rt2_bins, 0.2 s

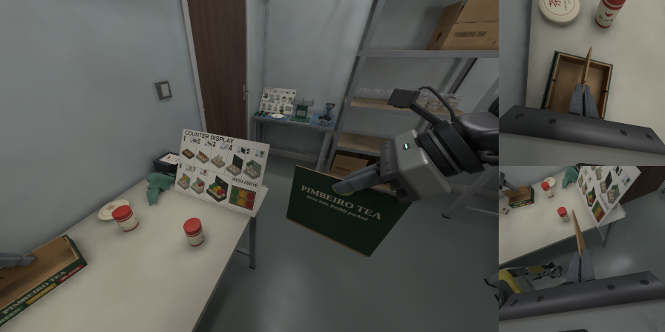R 337 -213 1156, 43 50 -75, 76 -65 0, 2. L 436 570 887, 38 -34 -86, -67 -75 0, 2. Base. Camera 128 -11 1359, 82 -11 -56, -13 -99 0

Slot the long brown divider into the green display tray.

0 128 128 128 128 128 128 255 128 128 125 128 128 128 254 128 128 128
